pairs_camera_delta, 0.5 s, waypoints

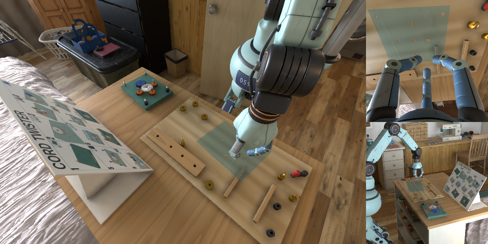R 166 76 459, 1 63 78, 14 77 -62, 26, tips 0 -21 147, 18 11 146, -18 10 146. Base. Camera 1306, -2 -63 -78

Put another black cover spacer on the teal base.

position x=+82 y=+104 z=-61 rotation rx=-0.3 ry=+9.8 rz=+11.1 grip=-1 thumb thumb_x=+0 thumb_y=+0 thumb_z=+0 index index_x=+0 index_y=+0 index_z=+0 middle middle_x=+0 middle_y=+0 middle_z=+0
